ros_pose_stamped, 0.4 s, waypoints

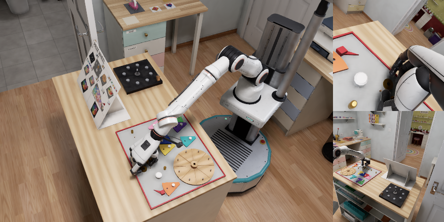R 850 -107 12, 4 0 -100, 98 -17 4, 25, tips 24 34 155, 24 99 157, 8 61 105, -14 57 94, -31 55 85. Base. Camera 1360 394 1267, -52 -40 -75, -65 75 5
pose: {position: {x: 0.8504, y: -0.1072, z: 0.0120}, orientation: {x: 0.764, y: 0.644, z: 0.013, w: 0.014}}
gripper: {position: 0.0252}
thumb: {thumb_x: 0.0237, thumb_y: 0.0336, thumb_z: 0.1546}
index: {index_x: 0.0239, index_y: 0.0988, index_z: 0.1566}
middle: {middle_x: 0.0082, middle_y: 0.0614, middle_z: 0.1052}
ring: {ring_x: -0.0141, ring_y: 0.0572, ring_z: 0.0942}
little: {little_x: -0.0306, little_y: 0.0554, little_z: 0.0850}
base: {forward: 0.0000, left: 0.0000, turn_left: 0.000}

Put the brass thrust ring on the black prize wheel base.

pose: {position: {x: 0.8553, y: -0.1122, z: 0.0033}, orientation: {x: 0.764, y: 0.644, z: 0.013, w: 0.014}}
gripper: {position: 0.0256}
thumb: {thumb_x: 0.0237, thumb_y: 0.0335, thumb_z: 0.1547}
index: {index_x: 0.0237, index_y: 0.0984, index_z: 0.1562}
middle: {middle_x: 0.0082, middle_y: 0.0614, middle_z: 0.1053}
ring: {ring_x: -0.0141, ring_y: 0.0573, ring_z: 0.0945}
little: {little_x: -0.0300, little_y: 0.0562, little_z: 0.0846}
